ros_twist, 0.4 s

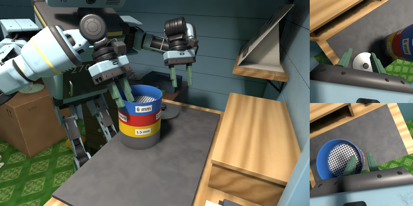R 581 -112 182, 46 13 -88, 27 -96 0, 32. L 558 160 165, 40 -15 -91, -36 -93 -1, 54. Camera 1018 -389 437, -67 59 -45, 66 75 3

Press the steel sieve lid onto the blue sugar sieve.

right_twist: {linear: {x: -0.022, y: -0.118, z: 0.107}, angular: {x: -0.03, y: 0.06, z: -0.08}}
right_gripper: {position: 0.032}
left_twist: {linear: {x: -0.143, y: -0.029, z: -0.115}, angular: {x: -0.01, y: -0.01, z: -0.19}}
left_gripper: {position: 0.054}
